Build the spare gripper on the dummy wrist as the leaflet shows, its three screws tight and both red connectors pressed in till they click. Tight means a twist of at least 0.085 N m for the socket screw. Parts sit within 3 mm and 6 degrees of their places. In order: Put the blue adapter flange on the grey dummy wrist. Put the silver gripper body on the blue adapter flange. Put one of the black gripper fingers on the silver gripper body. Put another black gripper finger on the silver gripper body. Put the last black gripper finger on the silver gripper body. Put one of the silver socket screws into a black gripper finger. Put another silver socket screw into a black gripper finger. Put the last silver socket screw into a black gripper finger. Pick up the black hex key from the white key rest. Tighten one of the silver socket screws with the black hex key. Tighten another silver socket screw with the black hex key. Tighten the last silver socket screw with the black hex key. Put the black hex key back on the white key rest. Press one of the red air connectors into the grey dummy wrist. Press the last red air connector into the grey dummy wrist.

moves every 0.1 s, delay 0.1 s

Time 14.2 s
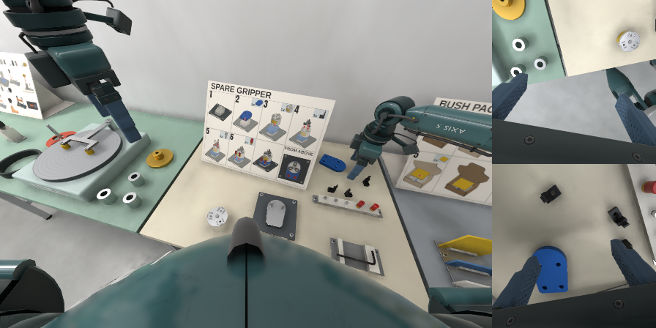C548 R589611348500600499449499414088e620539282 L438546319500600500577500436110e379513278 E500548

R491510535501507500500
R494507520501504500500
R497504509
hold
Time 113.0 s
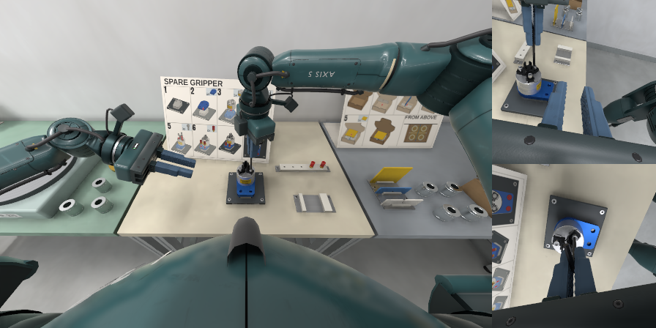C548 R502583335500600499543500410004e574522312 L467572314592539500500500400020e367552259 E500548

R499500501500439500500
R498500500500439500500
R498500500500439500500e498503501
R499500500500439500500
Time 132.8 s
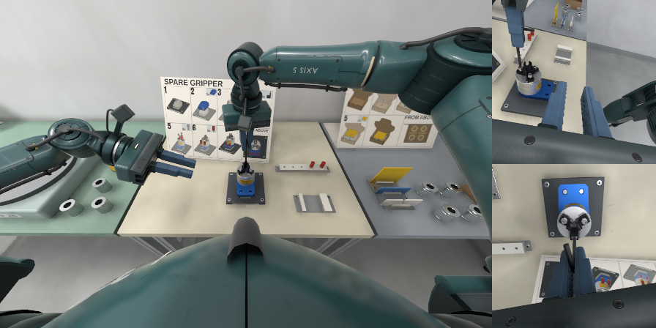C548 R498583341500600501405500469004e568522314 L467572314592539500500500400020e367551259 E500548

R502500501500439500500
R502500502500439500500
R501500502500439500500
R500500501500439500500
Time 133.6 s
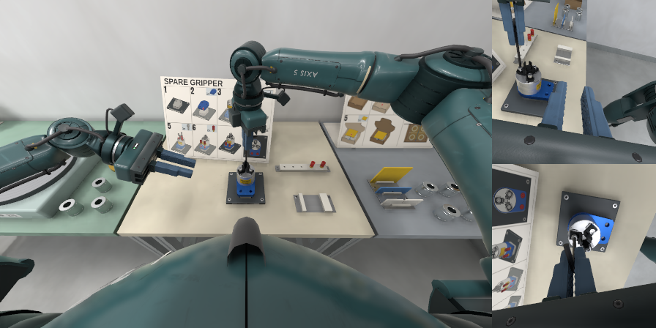C548 R498583342500600499548499412004e569527314 L467572314592539500500500400020e367551259 E500548

R499500501500439500500
R499500501500439500500
R498500500500439500500
R498500500500439500500
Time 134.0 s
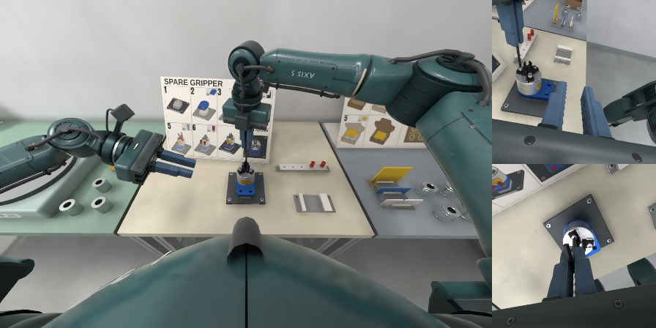C548 R498583343500600498598499481004e568529315 L467572314592539500500500400020e367551259 E500548

R498500499500439500500
R499501500500452500500
R499502500500475500500
R500502500
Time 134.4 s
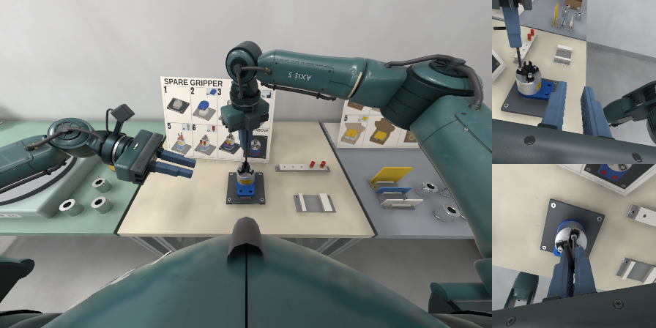C548 R497583342501600498585500553004e567531315 L467572314592539500500500400020e367551259 E500548

R500503500500501500500
R501503500500504500500
R500503500500507500500
R501502500500519500500
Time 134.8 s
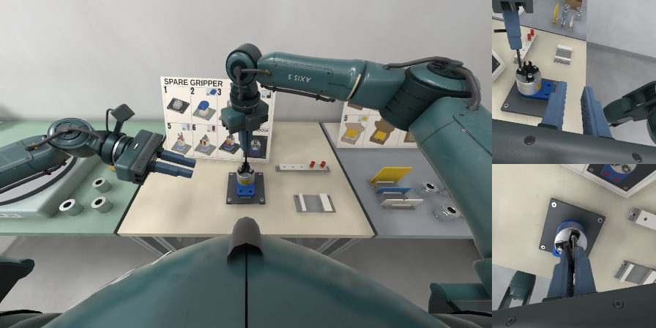C548 R497584342501600498586500552004e567531315 L467572314592539500500500400020e367551259 E500548

R501500500500540499500
R502500500500555499500e502494499
R502500500500561500500
R502500500500561500500
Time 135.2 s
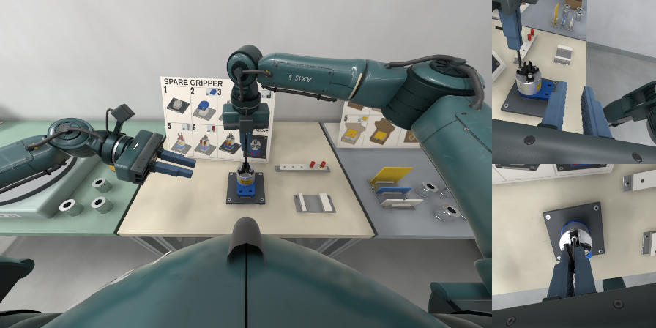C548 R498584342501600498600499494004e567531315 L467572314592539500500500400020e367551259 E500548

R502500500500561500500
R501500499500561500500
R501500499500560500500
R501500499500560500500
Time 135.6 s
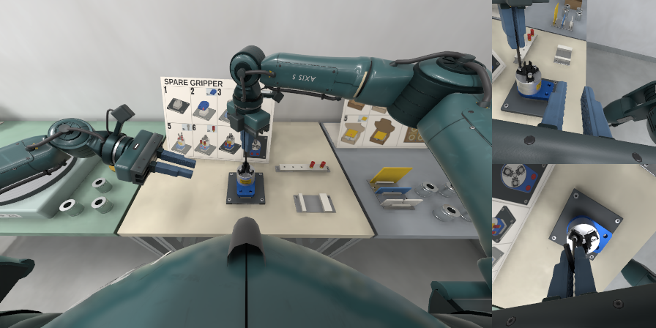C548 R498584342499600499559499419004e568529315 L467572314592539500500500400020e367551259 E500548

R501500499500561500500e501493499
R500500498500561499500
R500500498500561499500
R499500499500561500500
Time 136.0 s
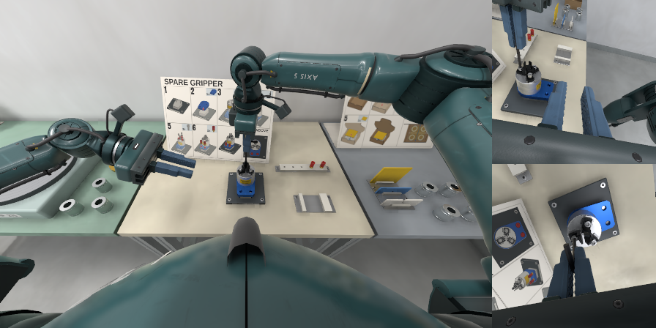C548 R498584342500600500476500403004e569527314 L467572314592539500500500400020e367551259 E500548

R499500499500561500500
R499500499500561500500e497491499
R498500499501561500500
R498500500500561500500
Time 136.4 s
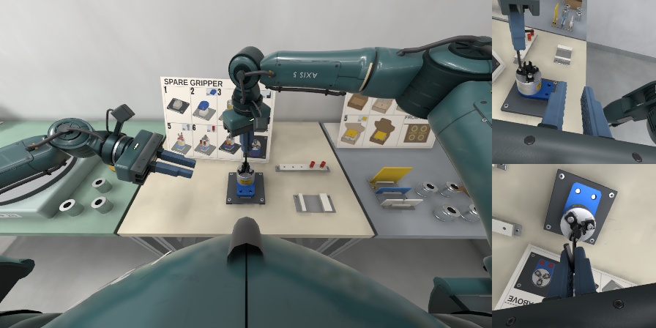C548 R498584341500600501410500457004e568524314 L467572314592539500500500400020e367551259 E500548

R498500500500561500500
R498500500500561500500
R498500501501561500500
R498500501500561500500
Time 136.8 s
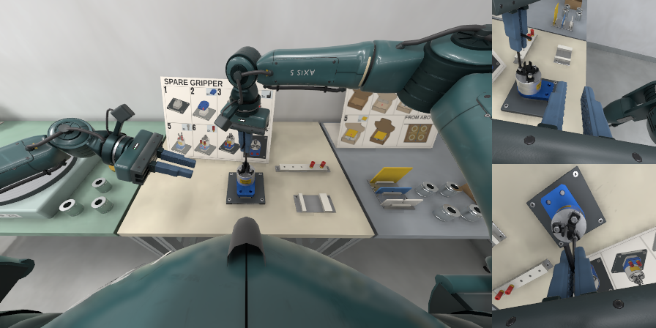C548 R497585341501600501409501542004e567522314 L467572314592539500500500400020e367551259 E500548

R499500501500561500500
R499500502500561501500
R499500502500561501500e496490498
R499500501500547500500
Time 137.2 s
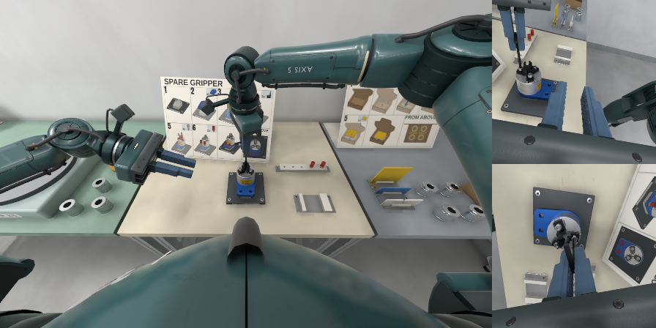C548 R497585342502600500475501597004e565519313 L467572314592539500500500400020e367551259 E500548

R499500500500524500500
hold
R500500500
hold
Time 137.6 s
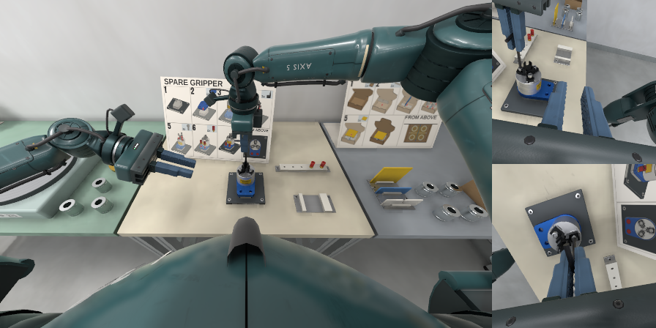C548 R497585342502600499507500600004e564517313 L467572314592539500500500400020e367551259 E500548

R500499500500498500500
R499498500500496500500
R499496500500494500500
R500495500500494500500
